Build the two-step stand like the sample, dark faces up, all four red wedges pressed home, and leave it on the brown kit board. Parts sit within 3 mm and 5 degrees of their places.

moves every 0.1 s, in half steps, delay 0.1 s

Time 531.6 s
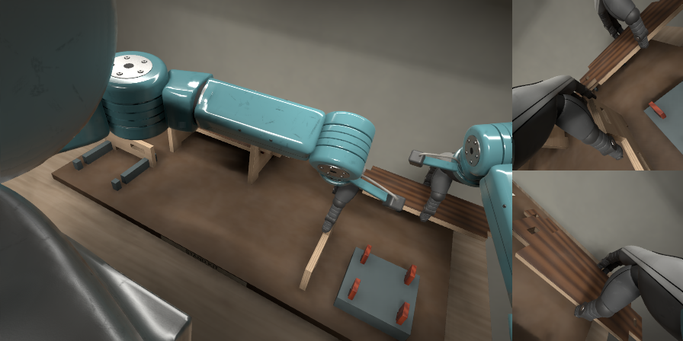C540 R592601360501600500544500590078t518503625i521597625m504596625e578580271 L547604355498600500453499412067t515509624i515398625m507456571e465553351

hold
hold
hold
hold
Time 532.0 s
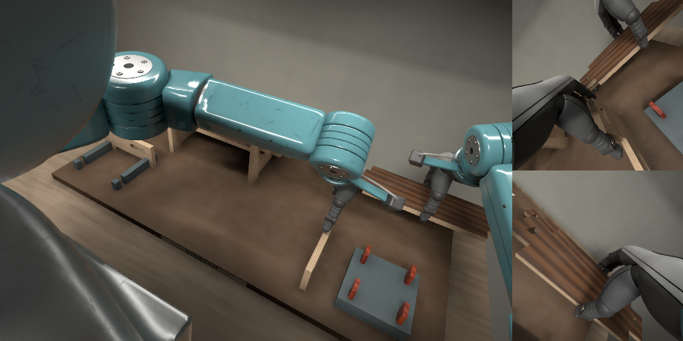C540 R592601360501600500544500590078t518503625i521597625m504596625e578580271 L547604355498600500453499412067t515509624i515398625m507456574e465553351

L500492500
L500484500
L500468500
L498452501
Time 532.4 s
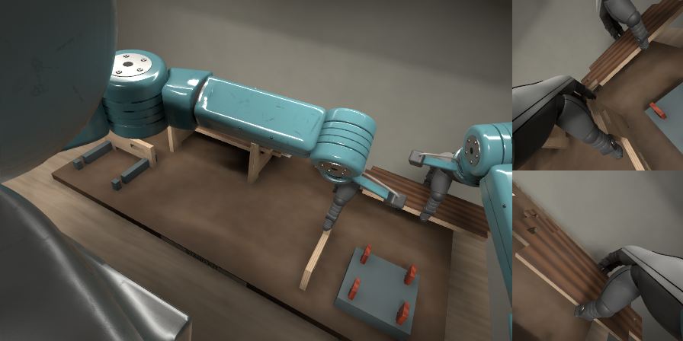C540 R592601360501600500544500590078t518503625i521597625m504596625e578580271 L547602355498600500453499412067t515509624i515398625m507456574e464551351

L489442505502496499500
R500498500 L476438511501492497500
R500492500 L455446523502484495500e465460534
R498482501 L434460533503478492500
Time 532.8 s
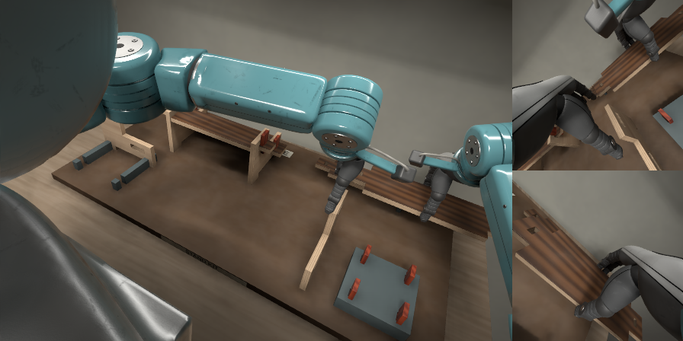C540 R592601360501600500544500590078t518503625i521597625m504596625e578579271 L544589357500600501457501410067t515509624i515398625m507456574e460544355

R498468501 L414478542503470492500
R500458500 L400490550502466490500
R500456500 L393496554503464488500
R499460498 L390500553503462488500e418484553
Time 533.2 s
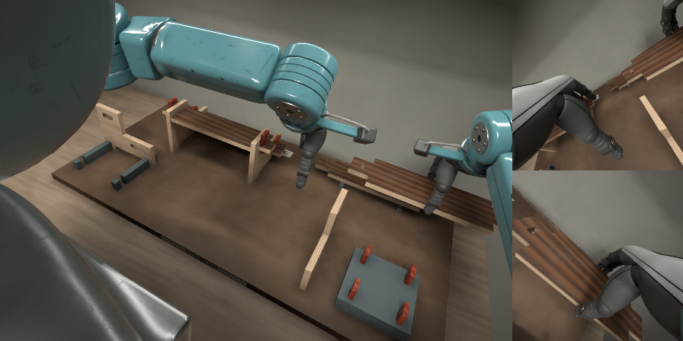C540 R592594360501600500544500590078t518503625i521597625m504596625e578576273 L525585366507600504478506403067t515509624i515398625m507456574e445542369

R497472499 L392500552504462489500e416460538
R493484499e500488500 L392498552504462489500e414452528
R479492498e502500499 L392498552504462489500e413454522
R463500495500502500500e502508499 L391502554502462490500e413468518
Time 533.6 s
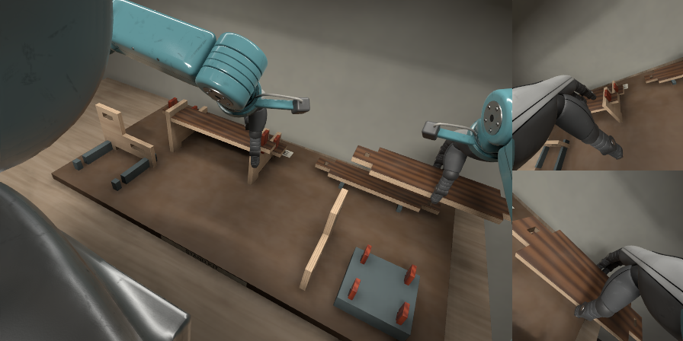C540 R590589360501600500544500590078t518503625i521597625m504596625e578574273 L501584378515598511507510401067t515509624i515398625m507456574e426533376

R442498493 L393498555501462488500e411470512
R422496492 L392496552503462488500e410482510
R407498490500502500500 L391498550504462489500e412498509
R403500489 L393500554504462489500e411510508
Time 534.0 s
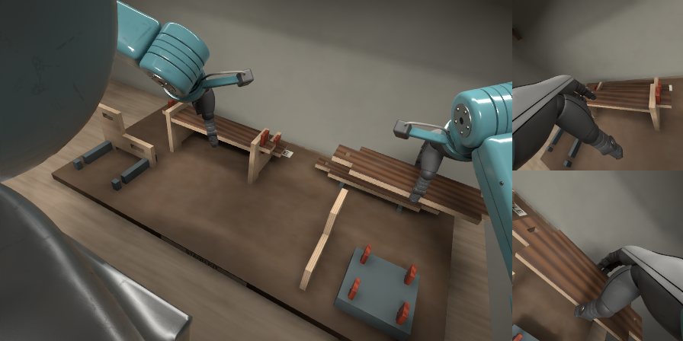C540 R577589358501600500545499589078t518503625i521597625m504596625e578576274 L478584389521596518535510407067t515509624i515398625m507456574e406529378

R400500488 L394498553504462489500e407512503
R398498489498502501500 L393498551504462489500e412514496
R398496489e486494537 L394498551504462489500e410516491
R398498489500502500500e492474535 L394498553503464488500e412520485
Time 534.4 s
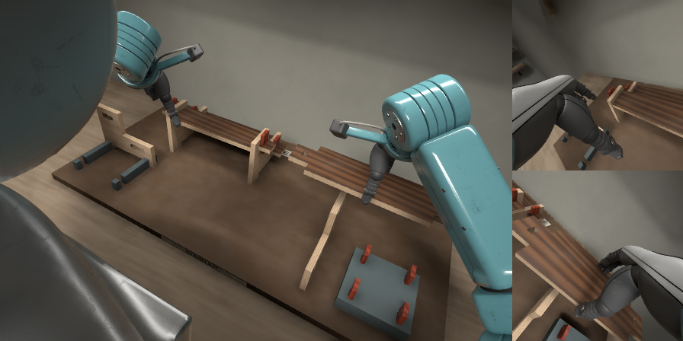C540 R555589356501600500547500588078t518503625i521597625m504596625e575577281 L455583401523594527561508421067t515509624i515398625m507456574e386533378

R400498488e494458536 L394498553503464488500e414522480
R400498488e490450542 L395500550506464489500e422526478
R400496488499502503500e483444550 L406512545505466491500e435528479
R400498488e476440553 L421524538503470492500e450528481
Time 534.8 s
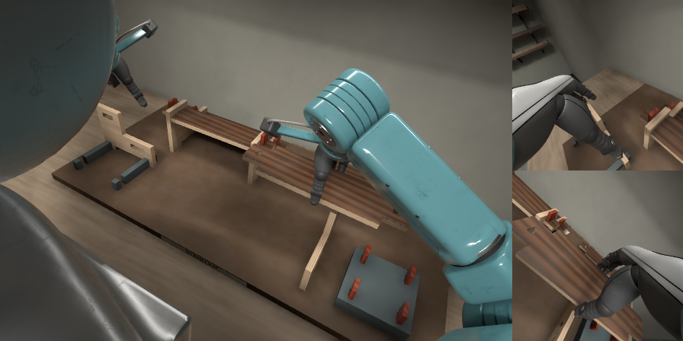C540 R533589353502600500548499588078t518503625i521597625m504596625e572567290 L432583413523590536580503440067t515509624i515398625m507456574e369538373

R401498490e467436557 L443532528504478494500e466526487
R403498489500502500500e457432559 L463534519503486497500e476520491
R405504489e451434557 L481528511501494497500
R412510490499502503500e448436550 L493522503
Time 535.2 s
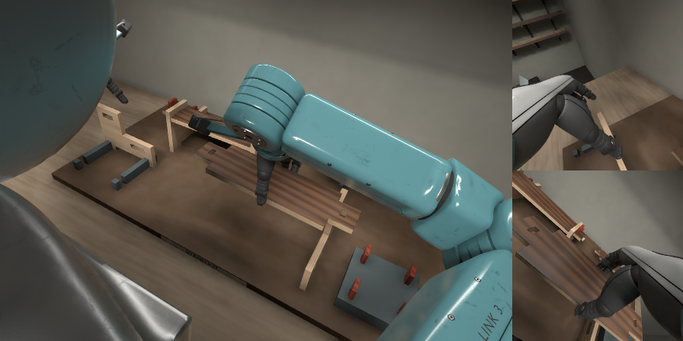C540 R511589351502600500549499587078t518503625i521597625m504596625e563553303 L421590419521589540588501452067t515509624i515398625m507456574e363543371

R430518492499502503500e454452539 L500512500
R449524495e464470527
R470526496e474482516
R486522498e490492507
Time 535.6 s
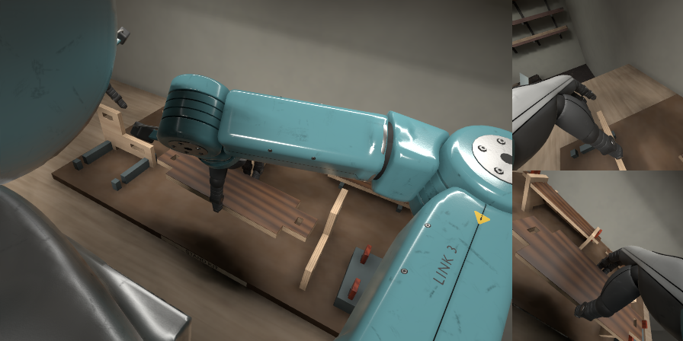C540 R498593349501600500550500587078t518503625i521597625m504596625e555545309 L421592419522589540588500452067t515509624i515398625m507456574e363543371

R497514499e498500501
hold
hold
hold
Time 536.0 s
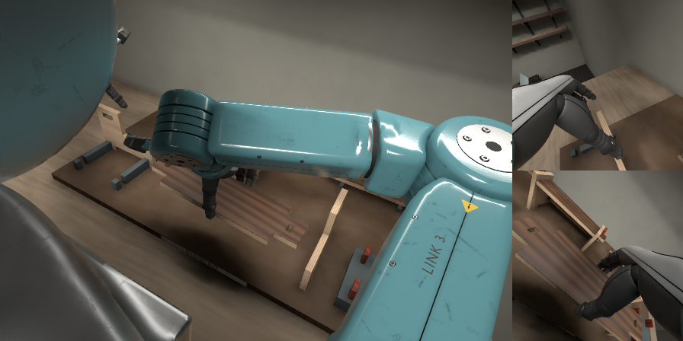C540 R497596349501600500550500587078t518503625i521597625m504596625e555545309 L421592419522589540588500452067t515509624i515398625m507456574e363543371

L500508500
L500516500
L502528499
L501536497
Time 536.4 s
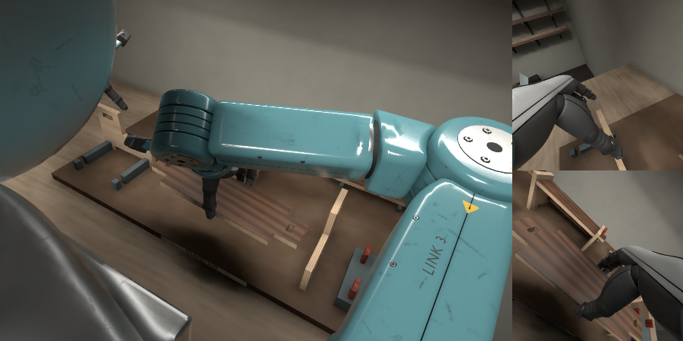C540 R497596349501600500550500587078t518503625i521597625m504596625e555545309 L421594419522589541588500452067t515509624i515398625m507456574e363545371

L499538498
L500536500
L500528500
L500516500
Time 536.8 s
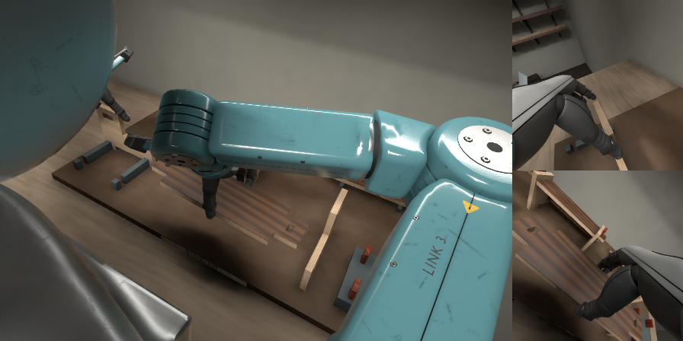C540 R497596349501600500550500587078t518503625i521597625m504596625e555545309 L421602419522589540588500452067t515509624i515398625m507456574e364547372

L500508500
L500502500
hold
hold
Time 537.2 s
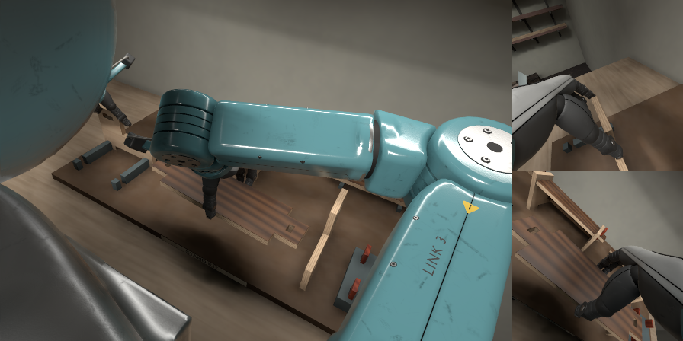C540 R497596349501600500550500587078t518503625i521597625m504596625e555545309 L421604419522589540588500452067t515509624i515398625m507456574e364548372

Lt500494501i500507501
hold
Li500506500
Lt500497500i500504500
Li500504500
Lt500498499i500505500
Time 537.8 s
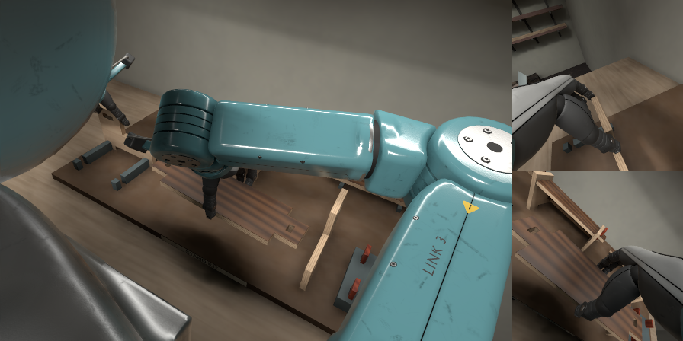C540 R497596349501600500550500587078t518503625i521597625m504596625e555545309 L421604419522589540588500452055t515502625i515407626m507456574e364548372

Lt500498500
Lt500497500i500504500
Lt500496500i500504500
Li500505500
Lt500497500i500504500
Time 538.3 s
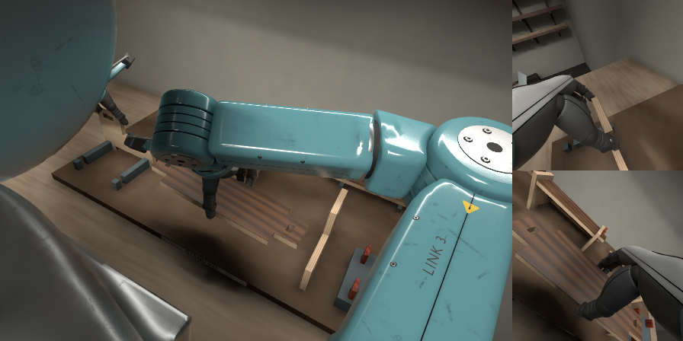C540 R497596349501600500550500587078t518503625i521597625m504596625e555545309 L421604419522589540588500452048t515498624i515413625m507456574e364548372

Lt500496500i500505500
Lt501484500i501515499m500500498
Lt501473499i502525497m500500497
Lt502472498i503527496m500500497
Lt502470497i503529495m500500497
Lm500500497
Lm500500497
Lm500500497
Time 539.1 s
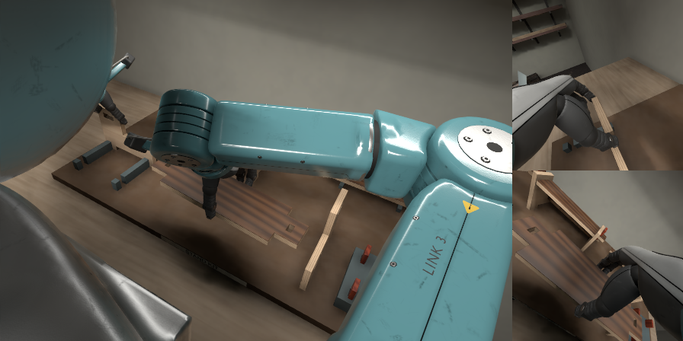C540 R497596349501600500550500587078t518503625i521597625m504596625e555545309 L421604419522589540588500452045t515496625i516415625m507456568e364548372

L500496500
L500490500m500500497
L500480500
L500472500m500500497
